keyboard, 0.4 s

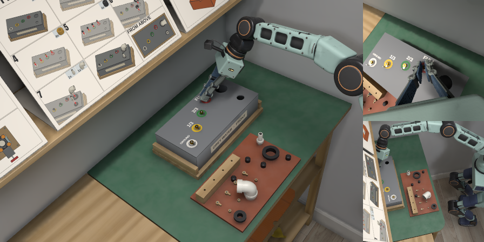R -11 951 1044, -53 85 -4, -7 0 100, 10. Base. Camera 1871, -7 71 70, 100 10 0

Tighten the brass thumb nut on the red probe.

> f5 e4 x10
